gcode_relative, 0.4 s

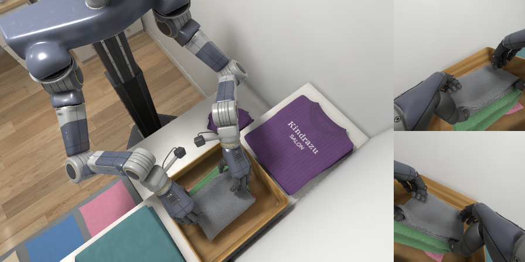R 621 -92 490, 16 25 -95, 99 -3 16, 56, tips 15 11 124, 21 83 125, 4 83 125, -13 83 122, -27 85 109. L 627 47 489, 13 -27 -96, -99 5 -15, 55, tips 14 -12 125, 21 -82 126, 4 -82 126, -12 -82 122, -28 -84 109. Base. Camera 689 -119 1286, -30 21 -93, 58 81 0

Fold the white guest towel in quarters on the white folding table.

T1 G91 G1 X-0.8 Y0.1 Z2.6 A0.0 B0.0 C0.0 S68.3
T1 M100 (thumb) -0.1 -5.1 0.0
T1 M100 (index) 0.1 5.0 0.0
T1 M100 (middle) -0.1 4.9 0.0
T1 M100 (ring) 0.0 4.9 0.0
T1 M100 (little) 0.3 4.7 0.0
T2 G91 G1 X-0.9 Y-0.1 Z2.7 A0.0 B0.0 C0.0 S66.9
T2 M100 (thumb) 0.1 5.4 0.0
T2 M100 (index) 0.0 -5.2 0.1
T2 M100 (middle) 0.0 -5.6 0.0
T2 M100 (ring) 0.0 -5.2 0.0
T2 M100 (little) 0.1 -4.9 0.0
